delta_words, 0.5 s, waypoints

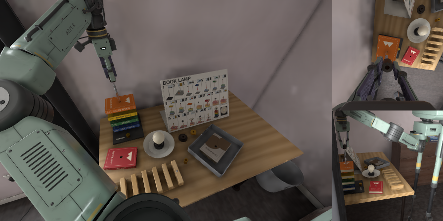R -235 276 503, 1 100 -1, 46 -1 -89, 25. Base. Head -20 44. Camera 621, 0 70 72, 100 0 0

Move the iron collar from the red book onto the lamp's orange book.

R left 2 down 12 away 2 tipaway 0 close 5 B499500500 E500500
